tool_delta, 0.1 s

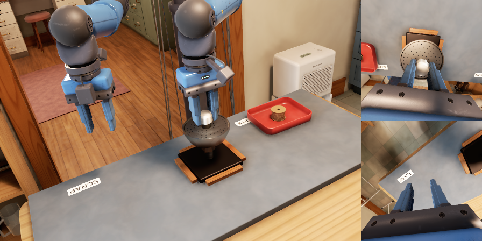R -229 385 630, 0 100 0, 100 0 3, 40. L 4 408 657, 0 100 0, -93 0 -36, 30. Base. Camera 561, -7 53 84, 99 13 0

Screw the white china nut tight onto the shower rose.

R499500501 L500500502500500555515 B500500500
